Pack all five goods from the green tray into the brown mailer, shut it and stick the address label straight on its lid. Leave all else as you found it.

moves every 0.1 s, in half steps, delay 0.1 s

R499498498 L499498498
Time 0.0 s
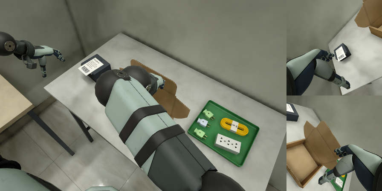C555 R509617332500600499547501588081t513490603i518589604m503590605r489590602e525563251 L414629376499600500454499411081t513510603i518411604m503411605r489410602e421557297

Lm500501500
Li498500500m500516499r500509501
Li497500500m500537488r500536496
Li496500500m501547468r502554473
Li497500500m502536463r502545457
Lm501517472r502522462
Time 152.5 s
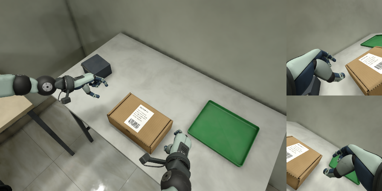C555 R527648306482588544560474575029t513511604i512568605m505536562r492534555e510592198 L461646360556583498443537427028t513489604i513433605m505464562r492466555e366584309

done
